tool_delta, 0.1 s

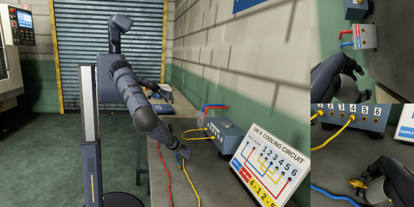R 183 591 997, -2 85 53, 100 0 3, 3, tips 16 35 124, 16 61 126, 7 45 63, -10 42 56, -22 42 51. L 145 427 1587, 45 71 54, -77 0 64, 19, tips 15 -23 124, 15 -71 125, 6 -43 74, -10 -40 66, -21 -39 60. Base. Camera 1459, 1 27 96, 100 -3 0

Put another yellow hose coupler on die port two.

R518506479493500511497t502526489i504474488m500500500r500501500l500500500 L501504500496500496499t500500500i500500500m500500500r500500500l500500500 B500500500
